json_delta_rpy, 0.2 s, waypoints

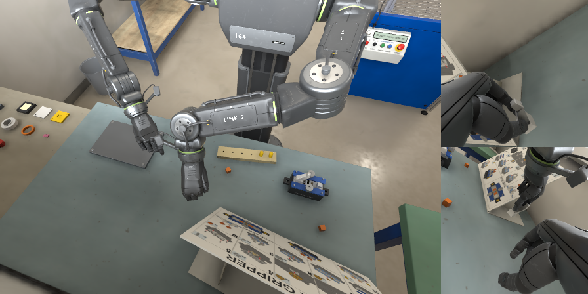R 475 -214 101, 13 18 -98, 69 69 22, 14, tips 12 21 105, 12 58 105, 5 36 62, -8 33 56, -18 33 50. L 582 -67 102, 0 0 -100, -93 -37 0, 2, tips 13 -29 104, 14 -48 105, 6 -38 53, -9 -35 47, -18 -35 43. Base. Camera 772 79 677, -52 -17 -84, -30 95 -1

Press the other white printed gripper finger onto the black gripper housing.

{"right": {"position": {"x": 0.8, "y": -2.1, "z": -0.4}, "thumb": {"thumb_x": 0.0, "thumb_y": 0.1, "thumb_z": 0.0}, "index": {"index_x": -0.1, "index_y": -0.4, "index_z": -0.1}, "middle": {"middle_x": -0.1, "middle_y": 0.2, "middle_z": 0.3}, "ring": {"ring_x": 0.0, "ring_y": -0.1, "ring_z": -0.1}, "little": {"little_x": -0.6, "little_y": 0.0, "little_z": -0.5}}, "left": {"position": {"x": 0.5, "y": -1.7, "z": -0.6}, "grip": 0.00, "thumb": {"thumb_x": 0.8, "thumb_y": -11.5, "thumb_z": -3.3}, "index": {"index_x": 1.8, "index_y": 11.6, "index_z": -4.2}, "middle": {"middle_x": 0.0, "middle_y": 0.0, "middle_z": -0.1}, "ring": {"ring_x": -0.2, "ring_y": 0.3, "ring_z": 0.0}, "little": {"little_x": 0.3, "little_y": -0.1, "little_z": 0.2}}, "base": {"forward": -2.6, "left": 7.7, "turn_left": 0.0}}
